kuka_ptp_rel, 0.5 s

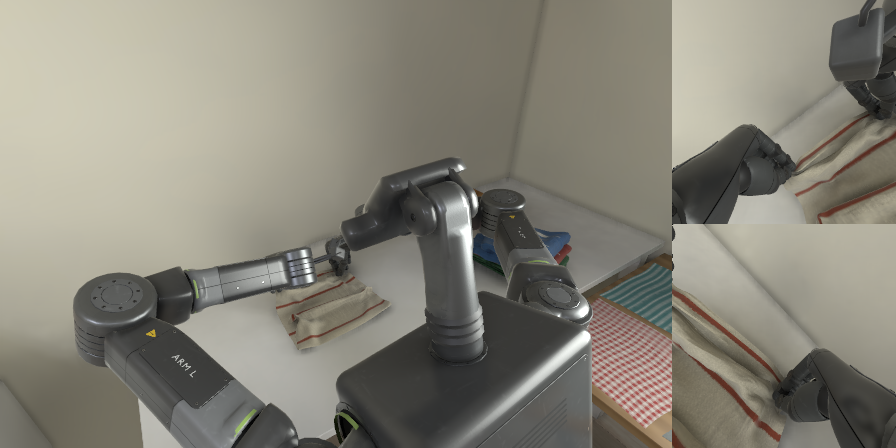R joints 108 44 -94 103 61 -65 57, 613 -156 15, 0 0 -100, 99 17 0, 0, tips 13 43 124, 21 47 125, 4 51 125, -13 47 122, -27 49 110. L joints 127 25 -108 115 49 -73 97, 575 28 80, 27 -2 -96, -96 7 -27, 0, tips 14 -49 123, 23 -54 127, 4 -45 122, -12 -47 121, -28 -49 109. Torso joints 116. Base. Camera -106 288 675, 73 -45 -51, -55 -84 -5

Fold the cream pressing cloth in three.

R: PTP_REL {A1 -0.25, A2 0.01, A3 -0.06, A4 -0.12, A5 -0.22, A6 0.22, A7 -0.01}
R: GRIP(0.4)
